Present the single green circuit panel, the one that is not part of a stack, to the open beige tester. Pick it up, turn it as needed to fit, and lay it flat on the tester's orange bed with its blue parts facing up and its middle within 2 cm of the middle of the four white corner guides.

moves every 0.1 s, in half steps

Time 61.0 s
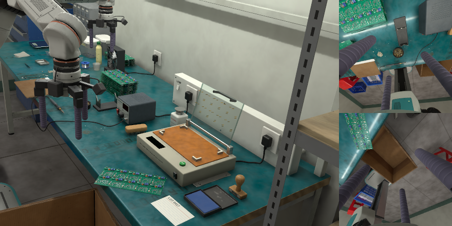C524 R441618475500600500556500417116e380543552 L433618684500600500556500417116e335569685

R498498502 L496498501
R499502508502502500500
R504510517504506501500
R510522532508510501500
R517532547510516501500
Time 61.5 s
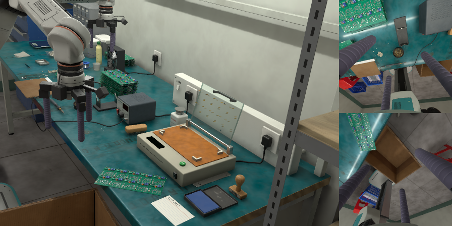C524 R443622480499600504551504414116e381544552 L433617684500600500556500417116e335569685

R526540560514522502500
R534546570518524505500e527520506
R540552574520526505500e532524503
R544554575520528505500e531526498
R548552574520528503500e529526494
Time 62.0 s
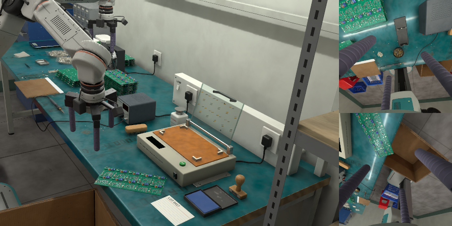C524 R454636499497598521527521406116e388549554 L433618684500600500556500417116e335569685

R550552572520528503500e530528490
R552554572520528503500e532532488
R555556569520530503500e532536486
R555560565520530501500e533538482
R556564561522530501500e533540481
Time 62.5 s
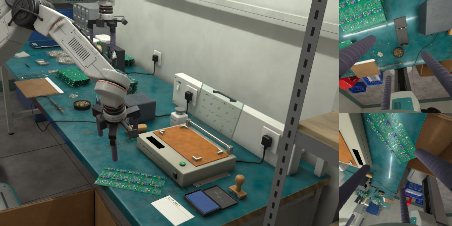C524 R470653518502592539500539408116e395557552 L433618684500600500556500417116e335569685

R553566556522530499500e535544479
R549572550520528499500
R543570540519526497500
R534562531517524496500
R521550519513518496500 L494498499
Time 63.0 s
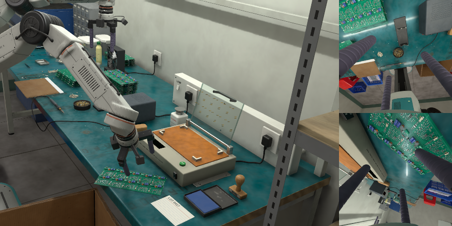C524 R481671529512584552479554418116e403567546 L433618684500600500556500417116e335569685

R512534512509512495500e516526488
R505518507505506497500e513518496
Re508512497
hold
R498496500
hold
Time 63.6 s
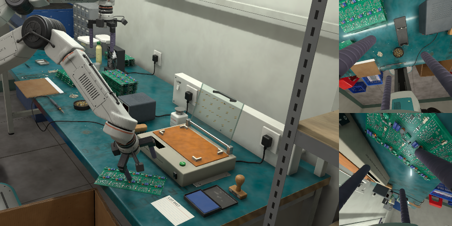C524 R484676531517582555476557422116e405570544 L433617684500600500556500417116e335568685

hold
hold
R494494501
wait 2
R498496500
hold
R498498500
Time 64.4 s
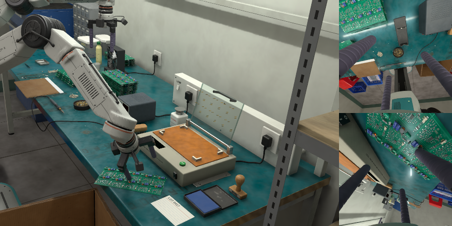C524 R483676531517582555476557422116e404570545 L433617684500600500556500417116e335569685

R498504502
R498514502
R498522500
R498524500
R498522502502500500500
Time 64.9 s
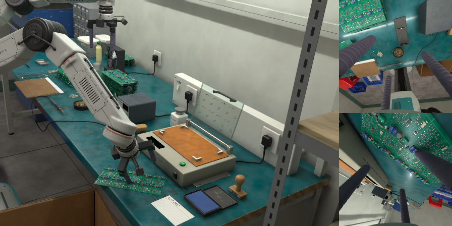C524 R483680531517582555476557422116e406572544 L433617684500600500556500417116e335569685

R498514502502502498500
R496504497503508496500
R491502495505514497500e498498500
R487502490507522495500
R486500488507528491500
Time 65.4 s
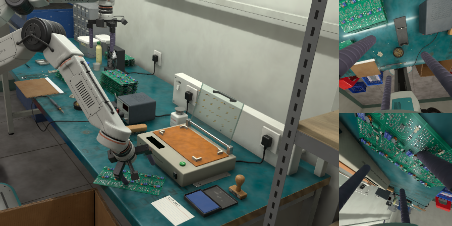C524 R483682530524579556469561427115e405571542 L433617684500600500556500417116e335569685

R484500486510532489500
R482502483510534489500
R482502481510534489500e482480485
R481504481510534489500
R481504481510536489500
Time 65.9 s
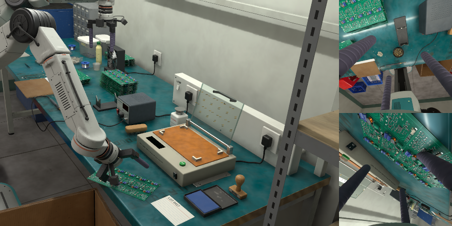C524 R479680526548570552456571445115e398564538 L433617684500600500556500417116e335569685

R481504479509536491500
R481504481511534492500
R481504481511534492500e481492477
R481506481511532494500e486494482
R482506483511528495500e488498482
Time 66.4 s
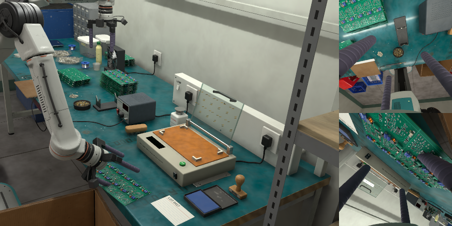C524 R475679521568561540450579465115e391558532 L433617684500600500556500417116e335569685

R486506488510522497500
R487504490508516499500
R491494495508510499500e503500505
R490482499508504497494e506498513
R486472496509498491500e498498498
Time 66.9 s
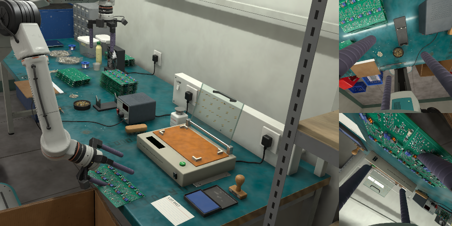C524 R473678518576555533450583477116e389557532 L433618684499600500556501417116e335569685

R477468489510496487482e494504483
R468480481510492485500e502516472
R465492479510490483489e509528465
R465500477510490483500e512536461 L498500500
R465502479510490483490e511538463
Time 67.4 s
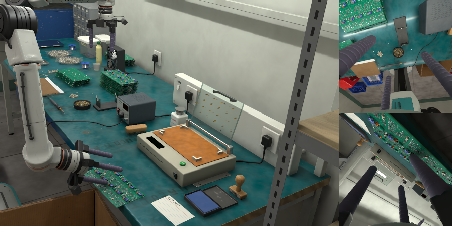C524 R465674513580541544464591482087e390561525 L433617684500600500556500417116e335569685

R465500479509490483500e509538463
R465498479509490483489e506536460
R465498479510492483500e499536453
R465498479510492483490e498538455
R465502479508490485500e502542460
